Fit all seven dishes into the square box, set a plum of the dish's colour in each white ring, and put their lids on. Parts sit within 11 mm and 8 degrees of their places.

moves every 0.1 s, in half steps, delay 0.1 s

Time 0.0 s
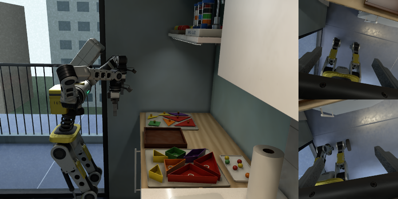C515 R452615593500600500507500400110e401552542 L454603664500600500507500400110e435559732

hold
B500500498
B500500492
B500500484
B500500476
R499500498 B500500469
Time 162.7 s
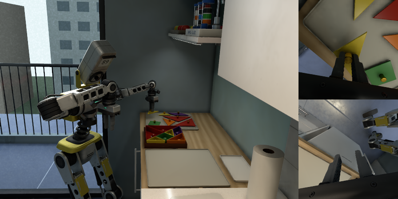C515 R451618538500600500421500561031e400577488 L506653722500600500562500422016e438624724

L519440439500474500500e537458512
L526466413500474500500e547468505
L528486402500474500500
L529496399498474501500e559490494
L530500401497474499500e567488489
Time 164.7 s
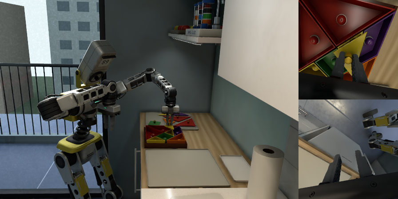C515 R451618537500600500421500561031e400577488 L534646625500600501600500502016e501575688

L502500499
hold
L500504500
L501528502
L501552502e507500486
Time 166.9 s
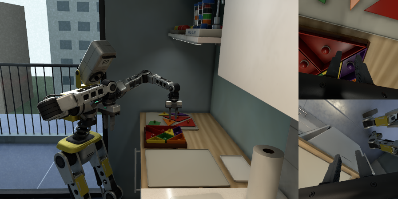C515 R451618538500600500421500561031e400577488 L542645654500600500600500502029e491583705

L527500602
L527500602
L526502603
L526504603
L526510600502502499500
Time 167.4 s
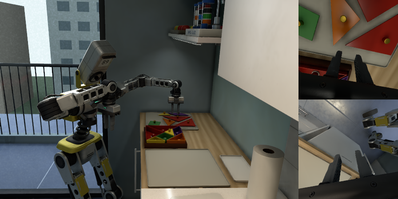C515 R451618538500600500421500561031e400577488 L549645682500600499600500502029e484594714

L526518600
L526532596
L524542587
L521544570
L514540550
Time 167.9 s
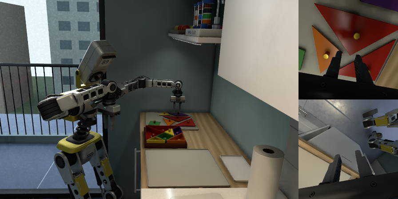C515 R451618538500600500421500561031e400577488 L556652709500600499600500501029e484595714

L508524526500502500500
hold
hold
hold
hold
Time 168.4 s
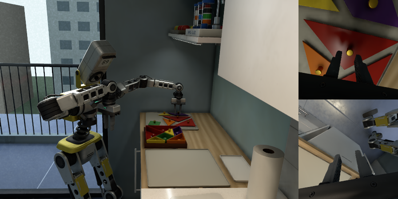C515 R451618538500600500421500561031e400577488 L558657716500600500600500500029e486593712

hold
L503522501
L504542499501500502500e512504489
L503542501e512504489
L501530502
L500516500
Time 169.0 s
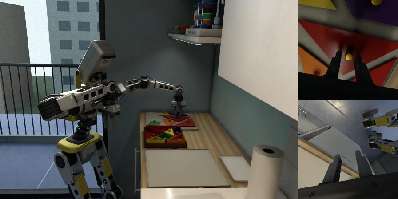C515 R451618538500600500421500561031e400577488 L558664716499600500600501500029e488594710

hold
hold
L500498500500500500471
hold
hold
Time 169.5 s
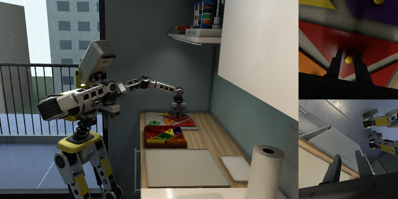C515 R451618538500600500421500561031e400577488 L558666716500600500600500500017e489594710

hold
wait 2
L500484500
L500466500
L500446500
L498432497
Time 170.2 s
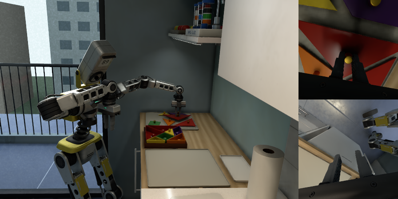C515 R451618538500600500421500561031e400577488 L558661716500600500600500500016e488594711

L493420483
L485420467
L472440440500498500500
L462466417
L458486405
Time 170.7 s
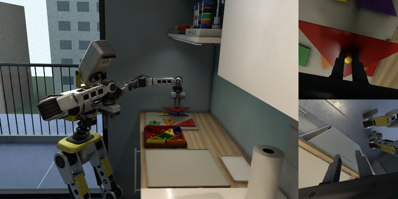C515 R451618538500600500421500561031e400577488 L554643706500600500600500501016e483594714

L456498402500500500500
L455502400
L455502400498498501500
L453502401
L455502400
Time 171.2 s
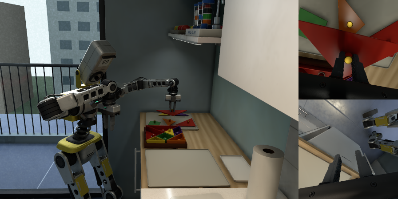C515 R451618538500600500421500561031e400577488 L542642679501600501600499502016e481599716

L455506400e517462486
L455508400498498501500
L455514400
L457516404
L463520419
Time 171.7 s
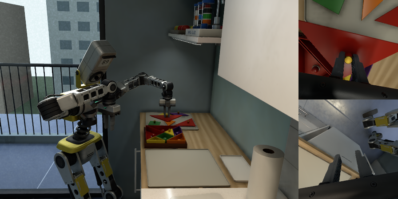C515 R451618538500600500421500561031e400577488 L530643653501600501600499503016e486588711

L472520440
L484514465
L494506487
hold
hold
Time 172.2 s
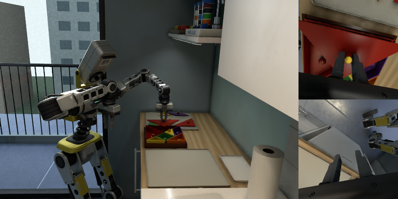C515 R451618538500600500421500561031e400577488 L525647642500600500600500503016e491580704

L499528498
L498554497
L499552498498500501500
L499532498498500501510
L498516501
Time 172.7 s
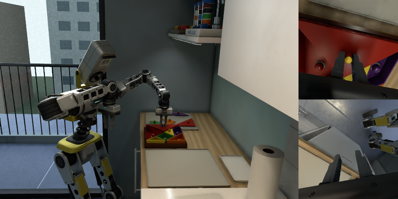C515 R451618538500600500421500561031e400577488 L525656641500600500600500503021e493581703

hold
hold
hold
L500472500
L503446505e489498509
L513444534504502499500e479510526
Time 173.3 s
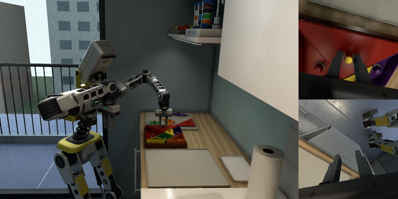C515 R451618538500600500421500561031e400577488 L525655641499600500600501503026e492581703

L526458567509504499500e475526534
L534476590511504498500
L538490600512504499503
L537498603512504499500
L538500604513506498500
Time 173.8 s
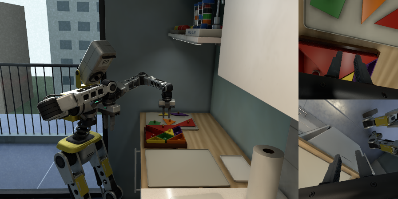C515 R451618538500600500421500561031e400577488 L532645660501600506600499500028e486589712

L538500604513506498500
L538502604513504498500
L538502604513504498500
L538500604512506499500
L540498603512506499500
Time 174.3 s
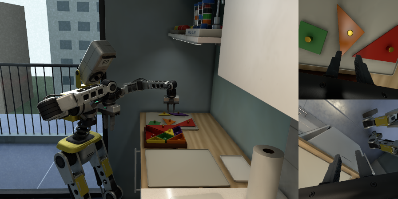C515 R451618538500600500421500561031e400577488 L542645688502599516600499495029e480602717

L540500603513506498500
L538500604513506498500
L538502604513504498500
L540508603513504498500
L539518601513506498500
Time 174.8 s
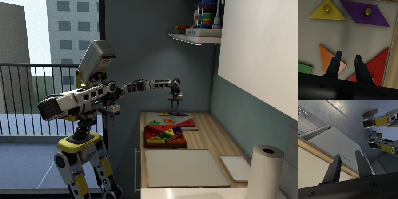C515 R451618538500600500421500561031e400577488 L552645715503597526599499490029e480602717

L538530600513506498500e525460483
L535540592512506499500
L531542571511504498500
L524536551509504496500
L513522527
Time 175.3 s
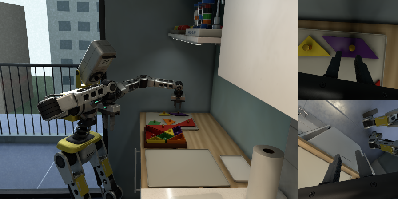C515 R451618538500600500421500561031e400577488 L561654740505594535599500486029e487592711

L506508508
hold
hold
L503522501
L506542501501502502500
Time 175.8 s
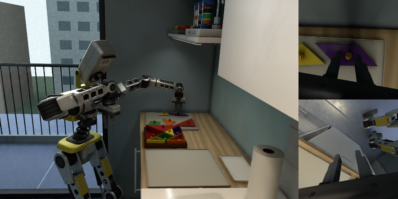C515 R451618538500600500421500561031e400577488 L562657743506593537599500485029e489592709

L506540501
L503528501
L500516500
hold
hold
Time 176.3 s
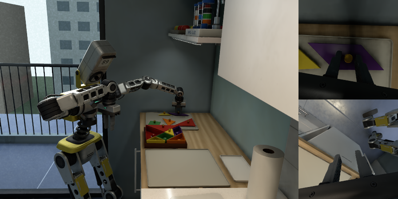C515 R451618538500600500421500561031e400577488 L563665743506593537599500484029e493594706

L500500500500500500471
hold
hold
hold
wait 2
L500484500
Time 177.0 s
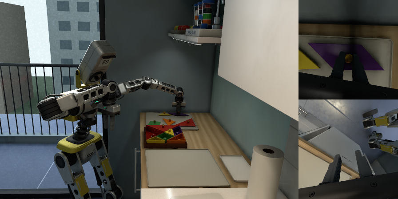C515 R451618538500600500421500561031e400577488 L563665743506593537599500484016e493594706

L500466500e497482502
L500446500
L499432496500496500500
L496424486497484499500
L494424473493472497500
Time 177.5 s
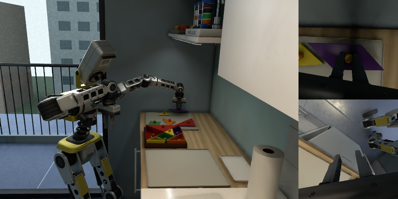C515 R451618538500600500421500561031e400577488 L563655743506593537599500485016e491589707

L493442447492466498500
L489464423492464498500
L487482412494464499500
L487494408494464499500
L488500407494464499500
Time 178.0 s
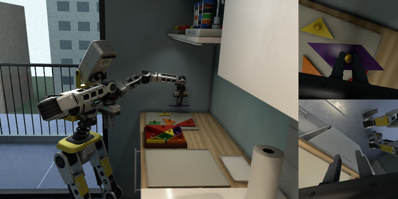C515 R451618538500600500421500561031e400577488 L561641727497595532599498515016e491582705

L488500407494464499500
L487500408493464500500
L487502408494464502500
L487500408496464501500e518490476
L487500405498464501500
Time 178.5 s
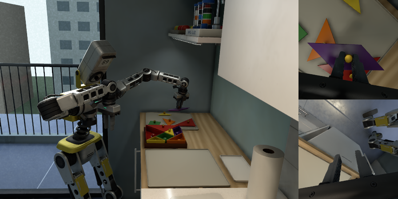C515 R451618538500600500421500561031e400577488 L557641702488596524588499548016e494577700

L487500408498464501500
L487500408498464501500
L487500408499464503500
L489500408501464504500
L489500408501464504500
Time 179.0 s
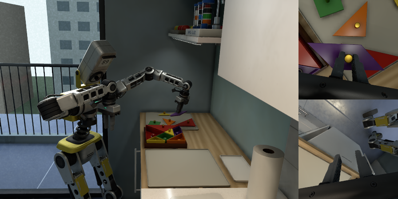C515 R451618538500600500421500561031e400577488 L554641676479596518567501574016e499573690

L487500408501464504500
L487502408501464504500
L488504410503464505500
L488508410503464505500e520512455
L489512411503464505500e520518455
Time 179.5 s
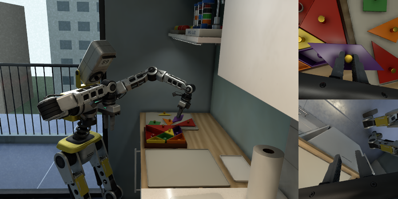C515 R451618538500600500421500561031e400577488 L551642651469595511538502592016e505571676

L489516423503468505500
L492516438503476505500
L495510467502486503500
L499502491
L500500500
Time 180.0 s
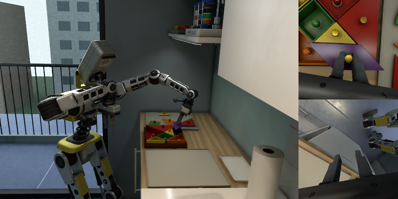C515 R451618537500600500421500561031e400577488 L548645632463593506514500599016e509575665

hold
L500504500
L500528500498502501500
L498552501497504502500
L500550500498502501500
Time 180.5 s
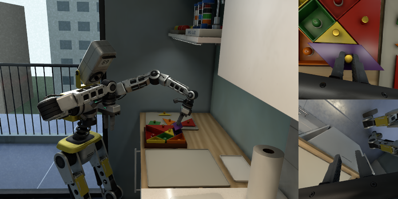C515 R451618538500600500421500561031e400577488 L548648632463593505514500599016e509576665

L500534500500500500510
L500516500
hold
hold
hold
hold
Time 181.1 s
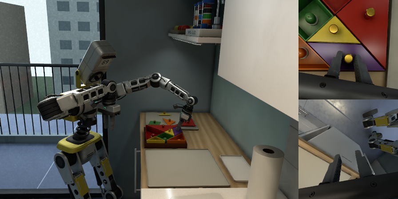C515 R451618538500600500421500561031e400577488 L548656632462592505515501599026e511580664

L500472500
L500448507499502498500
L495444539495514496500
L490458574491528494500
L488476597490534492500e467486594
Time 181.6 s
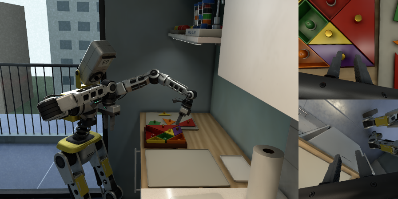C515 R451618537500600500421500561031e400577488 L547646638465593505522503597026e508575668

L486492605490536492503
L486498608491536494500
L486500608493536493500
L486500608493536493500
L486502608493536493500
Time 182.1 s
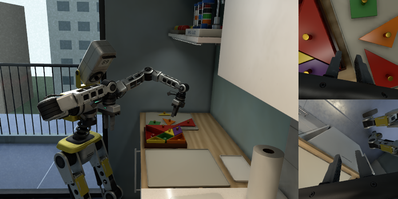C515 R451618537500600500421500561031e400577488 L543644667474596507554508584029e497575694

L486502608496536493500
L486500608496536493500e443580574
L486500608496536493500e450622562
L488502604497536495500e462640537
L488504594499534496500e466608518
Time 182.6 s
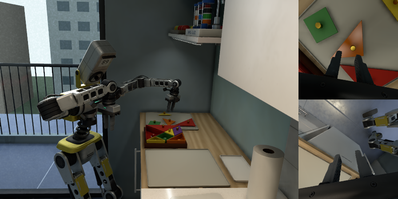C515 R451618538500600500421500561031e400577488 L540645696484598508580508560029e482595715

L485502592501528497500e468554514
L486502594501528494500e467530515
L486510601501532494500e464528514
L485522607501536494500e464524514
L486534605501538494500
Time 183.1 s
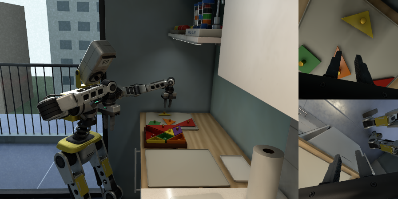C515 R451618538500600500421500561031e400577488 L536647722492599510594504533029e473614719

L489542592501534494500
L493544569502528496500
L496534544503518498500
L499516520502508499500
hold
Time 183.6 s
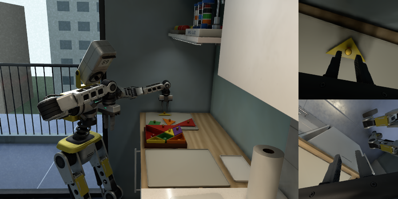C515 R451618538500600500421500561031e400577488 L533657741498599512600501508029e465619721

L500500500
L500500500502500499500
hold
hold
L498522501
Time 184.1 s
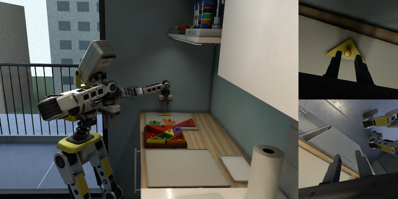C515 R451618538500600500421500561031e400577488 L534657741499599512600500508029e465620721

L498542501
L498542501
L500528500
L500514500
hold
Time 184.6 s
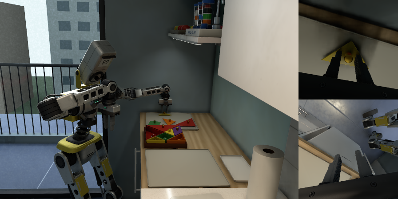C515 R451618538500600500421500561031e400577488 L533665741499599513600500508029e464622721

hold
L500500500498500501471
hold
hold
hold
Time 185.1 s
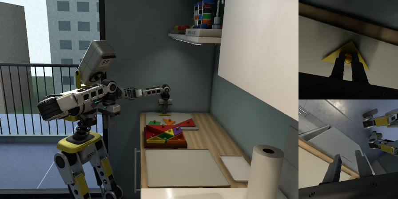C515 R451618538500600500421500561031e400577488 L533666741499599512600500508016e464622721

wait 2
L500484500
L500466500
L500446500
L499432496
L497422481
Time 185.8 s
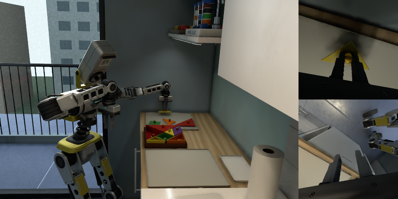C515 R451618538500600500421500561031e400577488 L533657741499599512600500508016e465620721

L493418461e505474504
L489440433e498484504
L486468406500502500500e492490506
L485488395e490488507
L483498391e498486504
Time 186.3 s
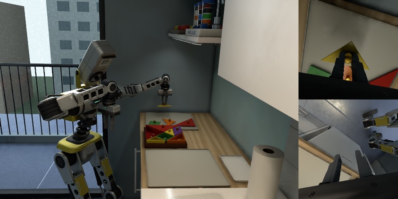C515 R451618538500600500421500561031e400577488 L531641724500599513600500507016e465615722

L483502391e503492501
L483502391e511492498
L483502391498502501500
L482502390
L483502389
